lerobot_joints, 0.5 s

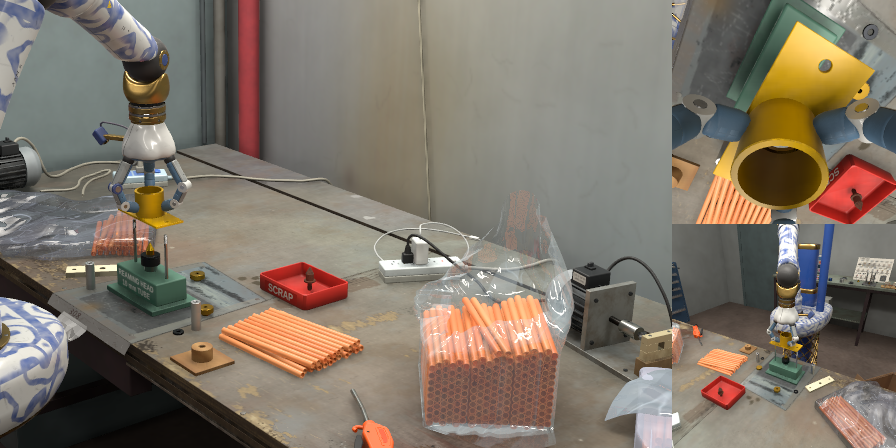R joints -19 27 8 98 -5 56 29, 486 202 161, 0 0 -100, 100 0 0, 41, tips 0 -30 133, 24 13 132, -24 14 133. Torso joints 479. Base. Camera -387 -1312 718, 61 72 -32, 77 -64 2
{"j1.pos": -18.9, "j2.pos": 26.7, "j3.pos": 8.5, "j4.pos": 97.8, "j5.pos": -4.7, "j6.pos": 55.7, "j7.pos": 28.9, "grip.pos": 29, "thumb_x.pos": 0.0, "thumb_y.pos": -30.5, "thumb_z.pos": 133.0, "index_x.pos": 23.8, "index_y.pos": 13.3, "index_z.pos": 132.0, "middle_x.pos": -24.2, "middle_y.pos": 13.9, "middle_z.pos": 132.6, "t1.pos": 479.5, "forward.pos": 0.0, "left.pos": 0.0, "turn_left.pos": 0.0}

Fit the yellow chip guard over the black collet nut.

{"j1.pos": -19.0, "j2.pos": 27.5, "j3.pos": 8.5, "j4.pos": 98.1, "j5.pos": -4.5, "j6.pos": 55.0, "j7.pos": 29.0, "grip.pos": 18, "thumb_x.pos": 0.0, "thumb_y.pos": -23.0, "thumb_z.pos": 129.6, "index_x.pos": 13.2, "index_y.pos": 7.2, "index_z.pos": 126.6, "middle_x.pos": -14.0, "middle_y.pos": 8.4, "middle_z.pos": 127.6, "t1.pos": 479.5, "forward.pos": 0.0, "left.pos": 0.0, "turn_left.pos": 0.0}
